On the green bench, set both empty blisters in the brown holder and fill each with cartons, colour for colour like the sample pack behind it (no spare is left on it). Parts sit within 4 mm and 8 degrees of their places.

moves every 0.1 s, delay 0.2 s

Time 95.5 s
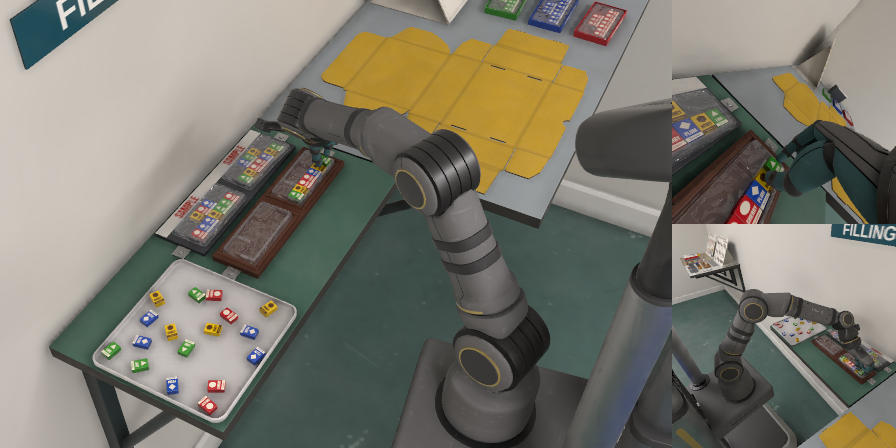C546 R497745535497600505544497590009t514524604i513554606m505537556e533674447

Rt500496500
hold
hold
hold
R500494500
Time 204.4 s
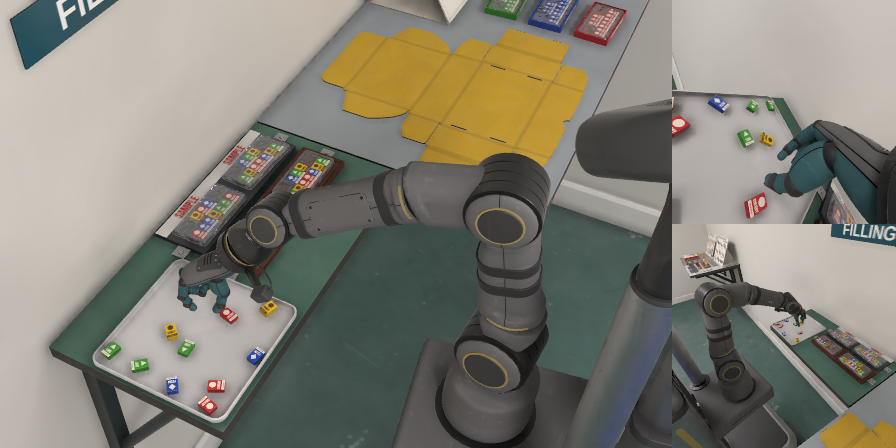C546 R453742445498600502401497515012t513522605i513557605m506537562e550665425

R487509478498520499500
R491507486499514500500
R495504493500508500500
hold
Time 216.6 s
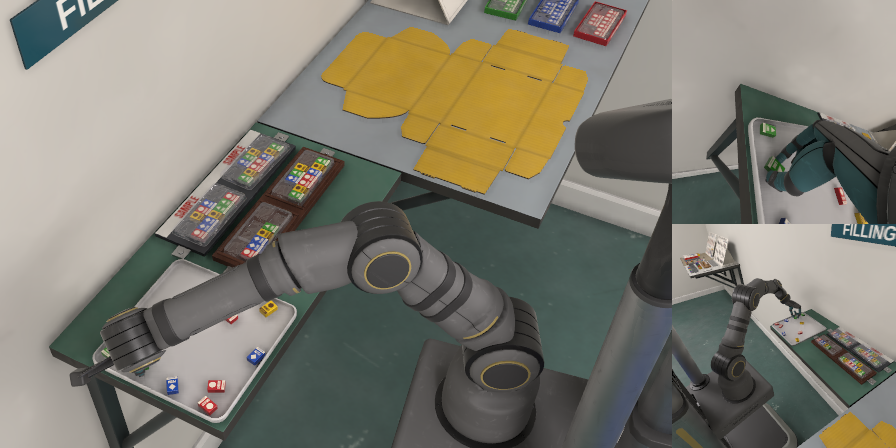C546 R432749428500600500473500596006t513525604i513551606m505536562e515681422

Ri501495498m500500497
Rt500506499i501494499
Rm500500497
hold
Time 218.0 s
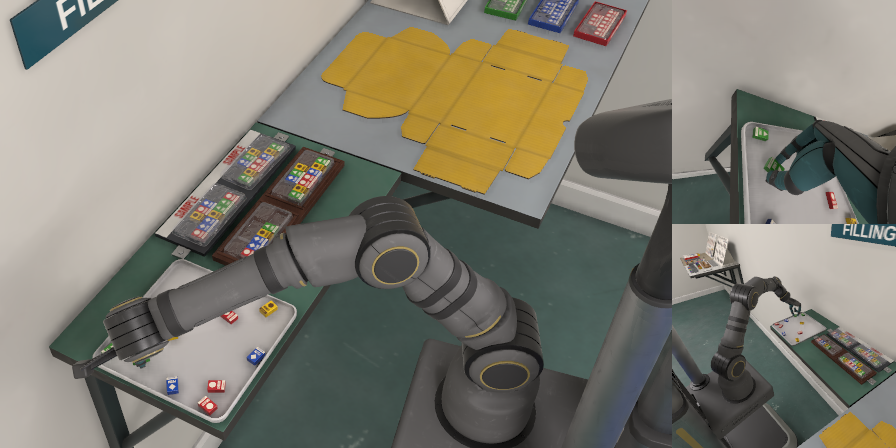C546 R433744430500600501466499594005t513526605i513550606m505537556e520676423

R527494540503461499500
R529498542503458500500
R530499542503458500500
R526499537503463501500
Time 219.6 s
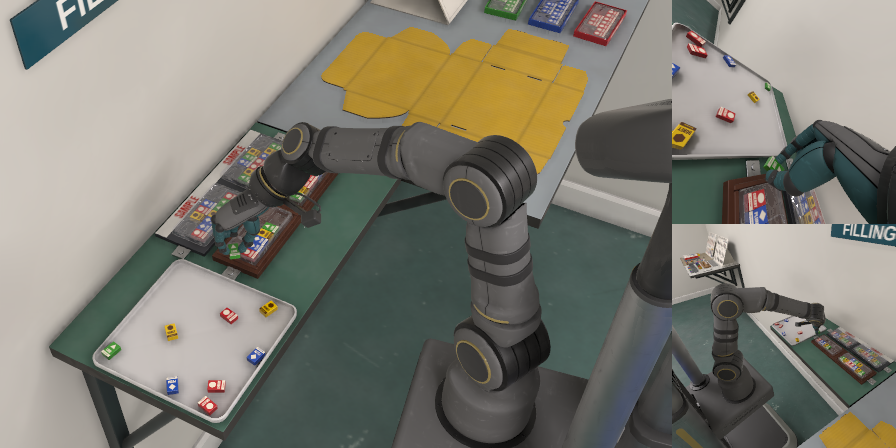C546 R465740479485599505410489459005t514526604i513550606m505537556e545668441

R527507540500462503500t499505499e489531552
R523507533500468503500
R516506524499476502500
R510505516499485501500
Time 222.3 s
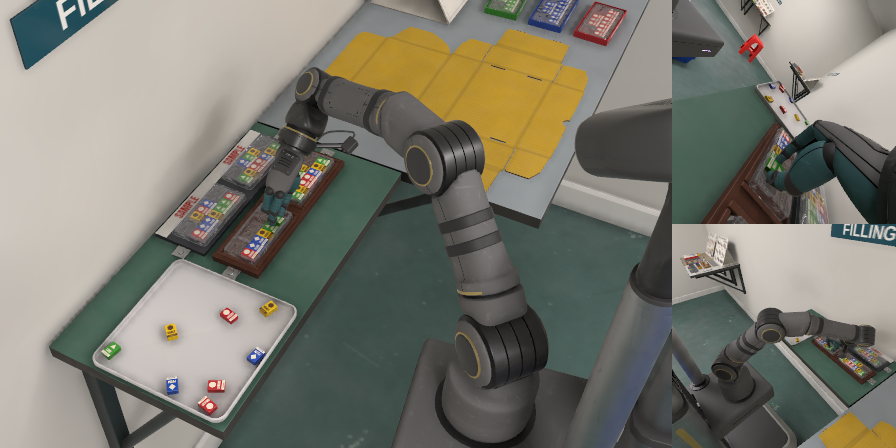C546 R477745497481597487457480412005t513525604i513550605m505537556e538684466

Rt500498500i500502500
Rt500498500i500503500
Rt500496500i499505500
Rt500498500i499505500m500500502
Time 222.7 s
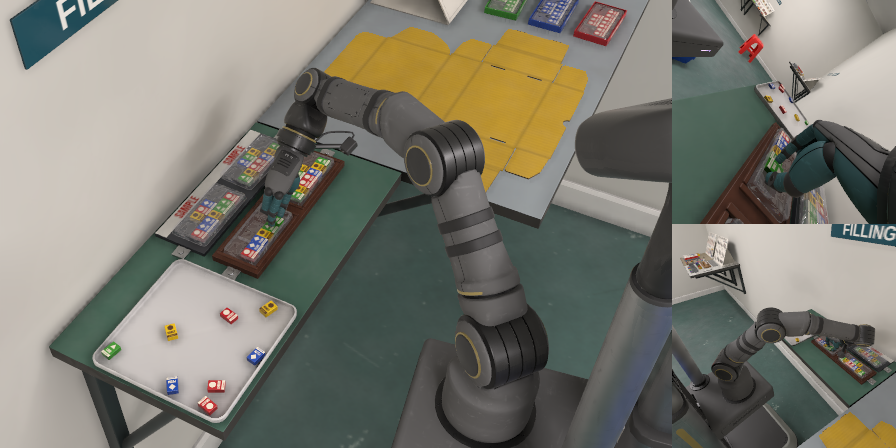C546 R477745497481597487457480412008t513523604i513552606m505537556e538684466

Rt499500500m500501503
Rt500501500m500501503
Rm500501503
Rm500500502
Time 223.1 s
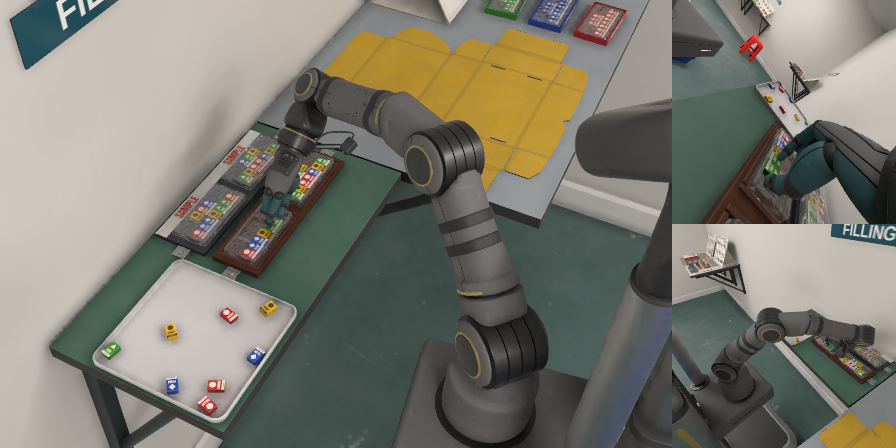C546 R477745497481597487457480412013t513521604i513557606m505537558e538684466

Rm500500502
hold
Rm500500501
Rm500500501
R500499500
R500493500m500499501
R499488499
R497487493501501499500
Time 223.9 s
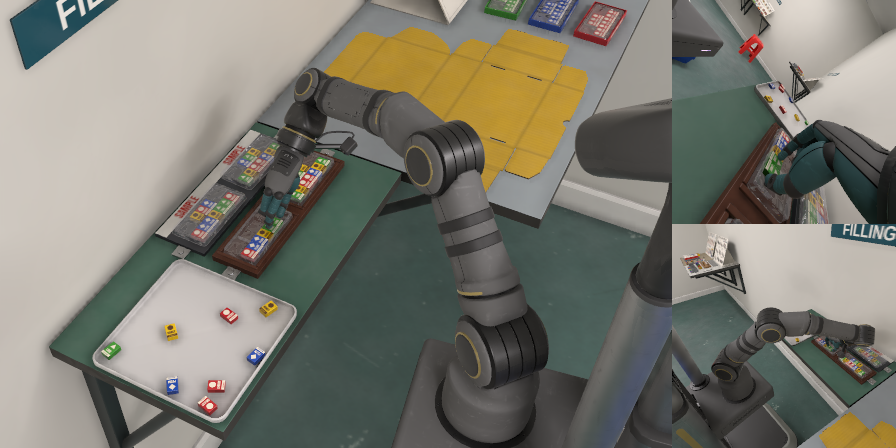C546 R477745497481597487457480412013t513522604i513558606m505537562e538684466

R494490484501502498500
R490493471502504496500
R485495459503506495500
R481496448504508493500
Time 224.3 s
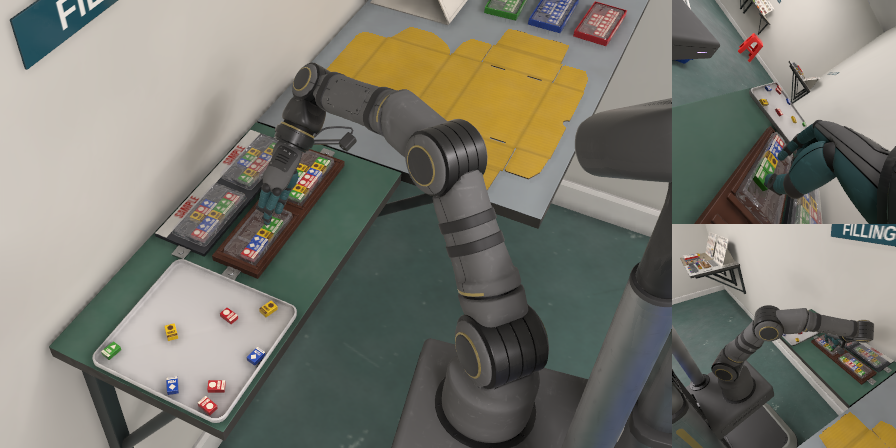C546 R476741494482598488455481413013t513522604i513558606m505536562e539680462

R478498440504508492500
R477500436504509492500
R477503436503509492500
R479507442503508493500
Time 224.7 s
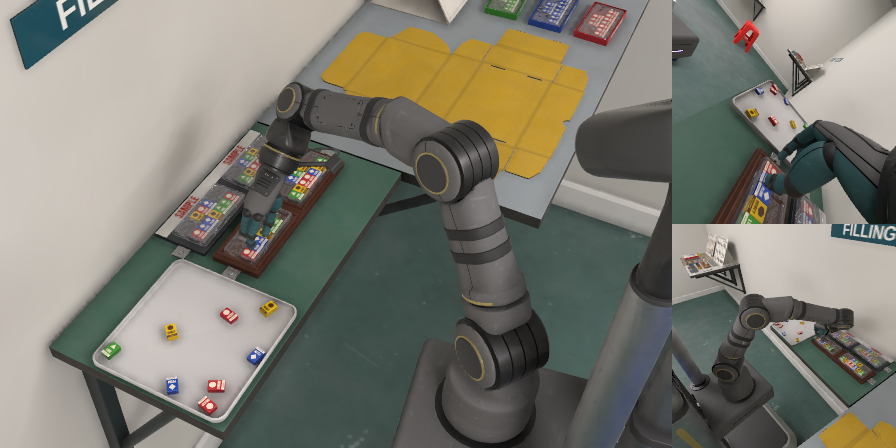C546 R470741475490599494446490416013t513522604i513558606m505536562e540672448

R482510450502507493500
R486511462502505495500
R490510473501504497500
R495507486
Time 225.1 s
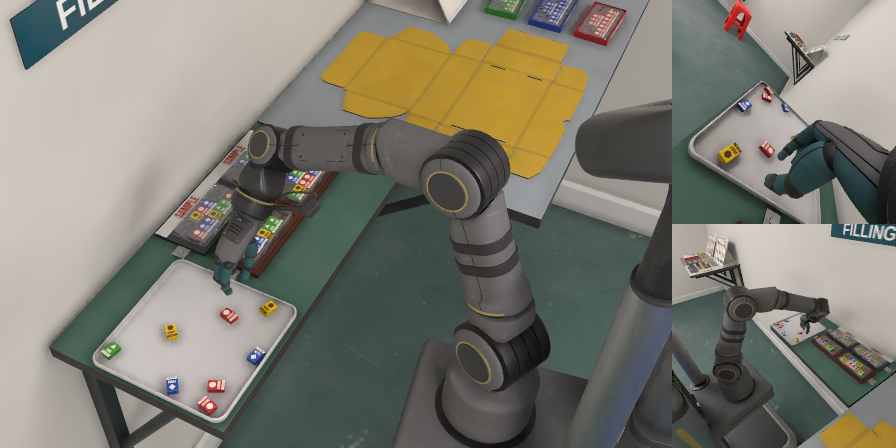C546 R464743456498600499437498422013t513522604i513558606m505536562e540669440

R498503494
R499501499500500500500
hold
hold
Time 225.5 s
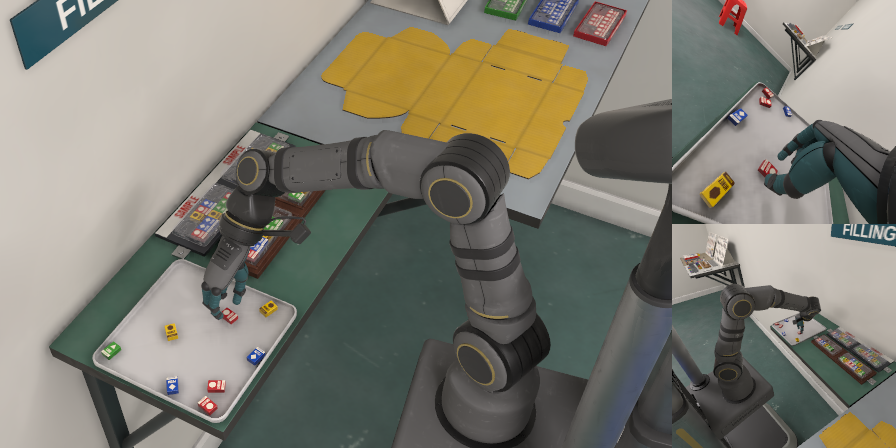C546 R462746450500600500435500424013t513522604i513558606m505536562e540669439

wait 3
R500499501
hold
hold
R500500501
hold
hold
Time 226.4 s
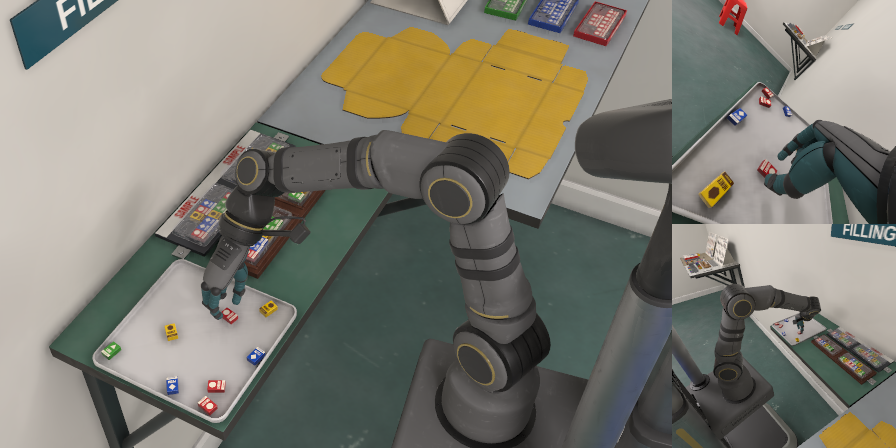C546 R462745451500600500435500424013t513522604i513558606m505536562e540669439

R501505500
R501509500
R500511500
R500509500
R500506500
hold
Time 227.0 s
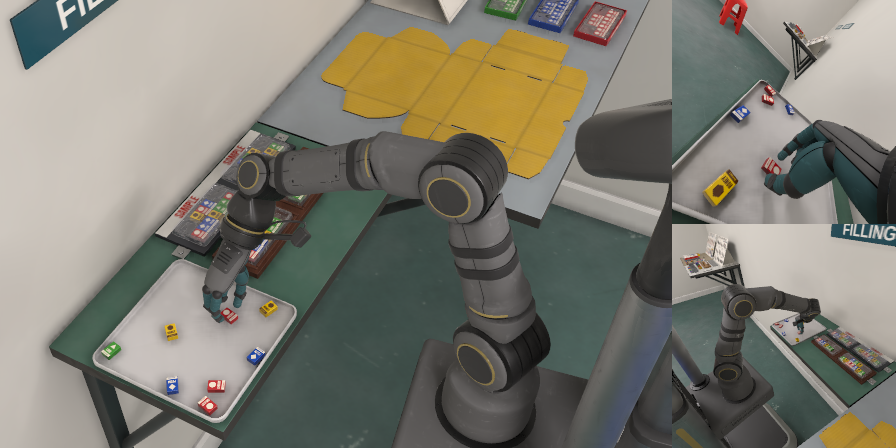C546 R462748451500600500435500424013t513522604i513558606m505536562e539669440

hold
Rt500502500i500495499
Rt500505500i500493499
hold
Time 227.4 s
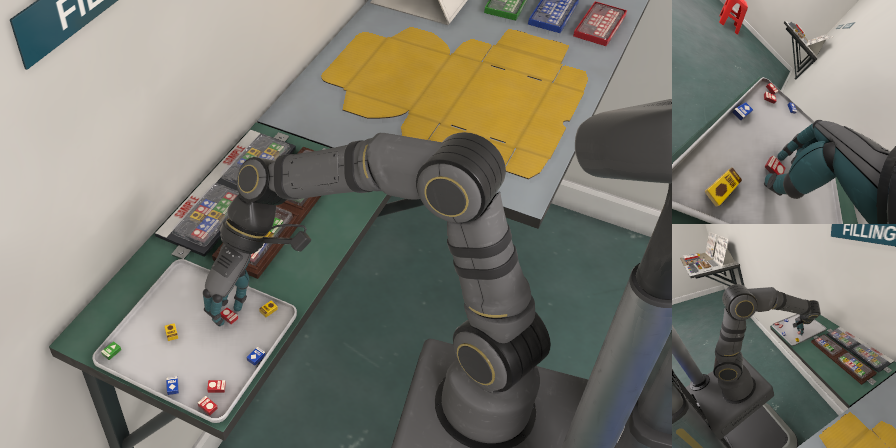C546 R462749450500600500435500424012t513522604i513557606m505536562e539669440

Rt500504500i501496500
Rt500499500i500499500
Rt500504499i500496499m500500499
Rm500500497
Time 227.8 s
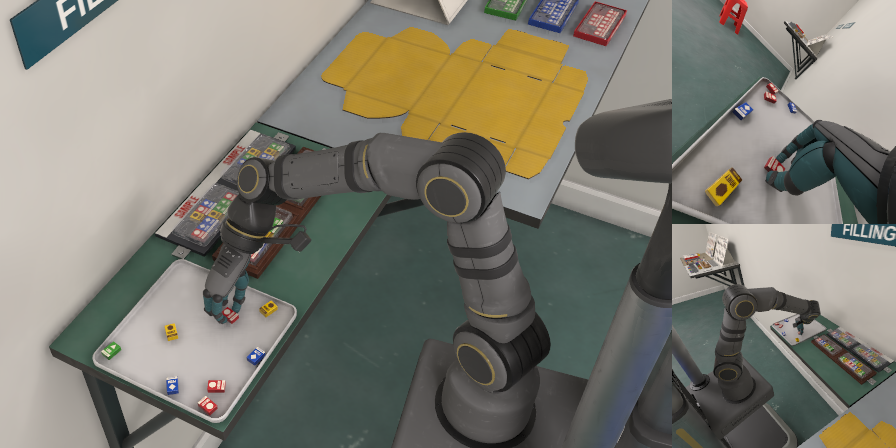C546 R462749450500600500435500424006t513525605i513552605m505536562e539669440

Rt501506499i501495499
Rm500500497
Rm500500497
hold
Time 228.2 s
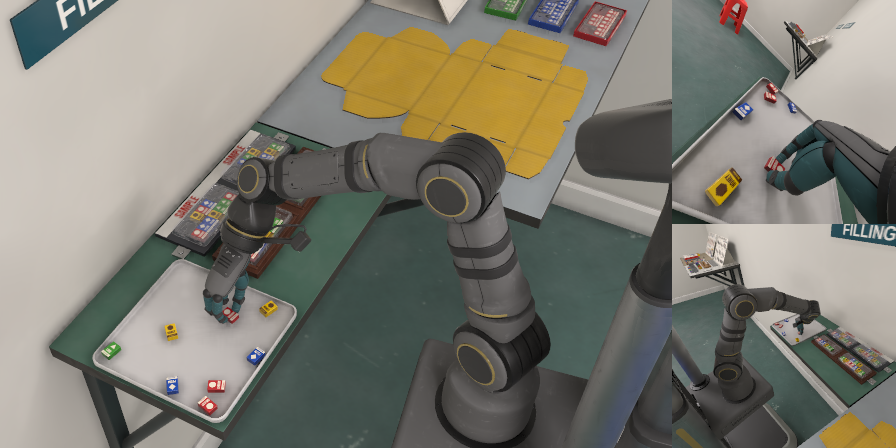C546 R462749450500600500435500424005t513526604i513551605m506536559e539669440

Rm500500498
R500499500
R500493500
R500486501
R502482508502499500500
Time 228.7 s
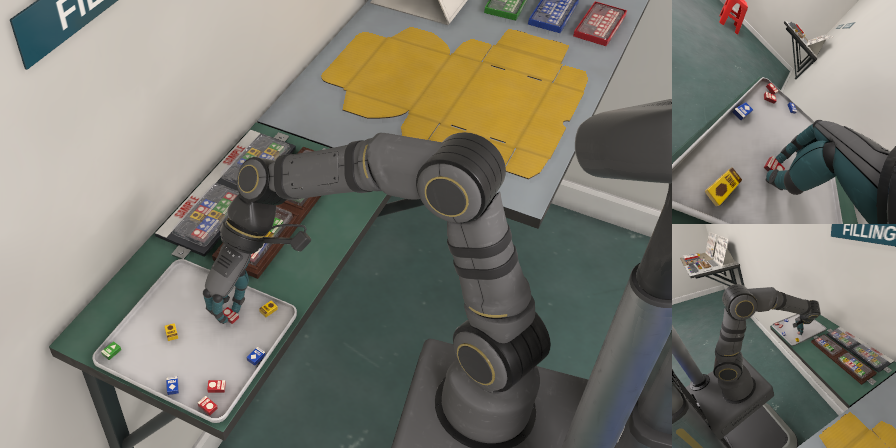C546 R462749450500600500435500424005t513526605i513551605m506536557e539669440

R506481517503498500500
R511482531505497501500
R516485543507495502500
R521490555510494503500
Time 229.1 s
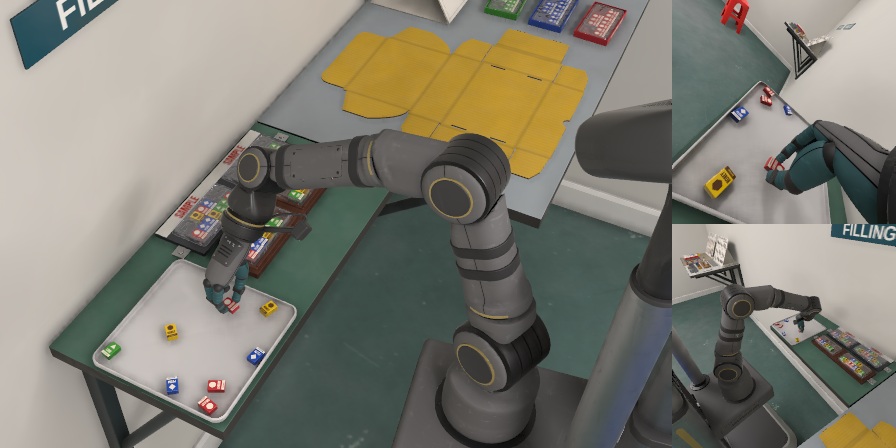C546 R463743454500600502437502423005t513526605i513551605m506536557e541669439

R524496562511492504500
R526500567512492504500
R526502567511492504500
R524504562511493504500
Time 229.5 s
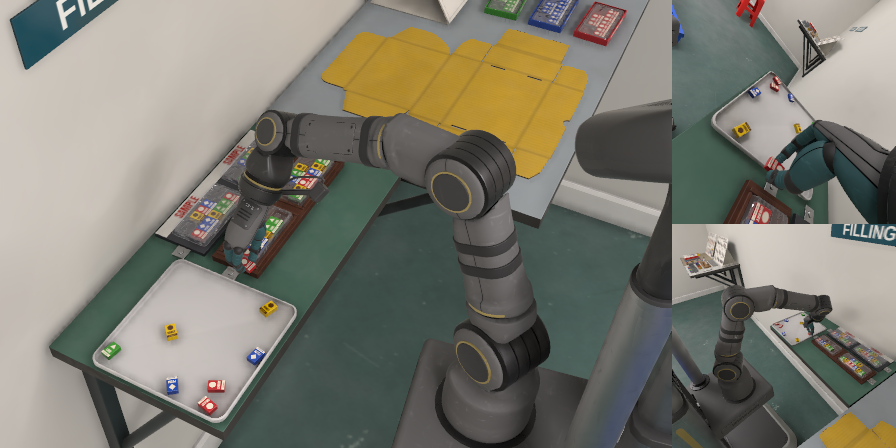C546 R470740474495599513443508418005t513526605i513551605m506536557e542669443

R521506553509494504500
R516506541507495503500
R511506529505497502500
R506504515
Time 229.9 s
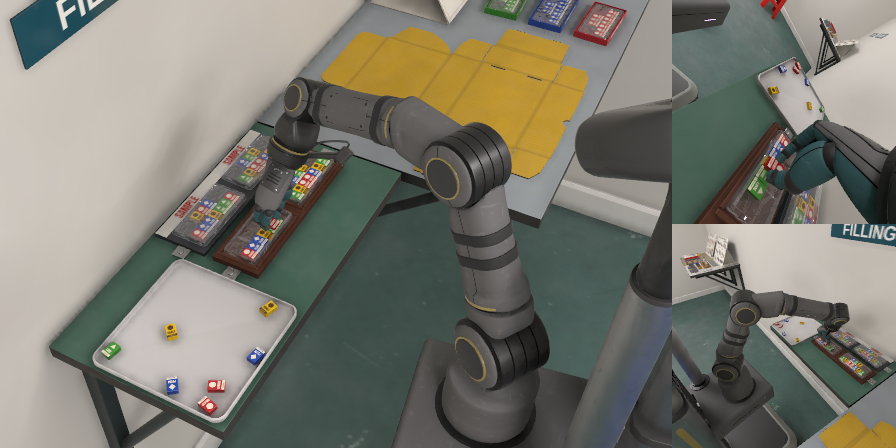C546 R477742495488596524449515415005t513526605i513551605m506536557e542672450

hold
R500500501
hold
hold
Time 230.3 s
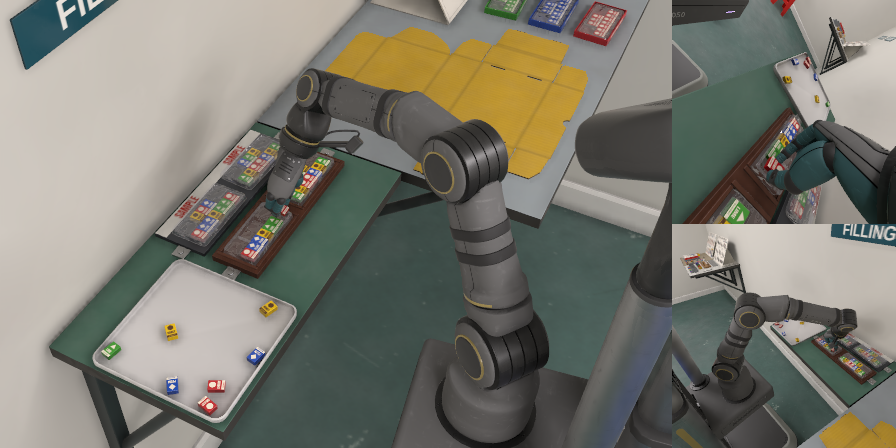C546 R480743501486595527451517415005t513526605i513551605m506536557e542673452

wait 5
R499502500499499502500
R498504500498499503500
R498505500498499503500
R499504500
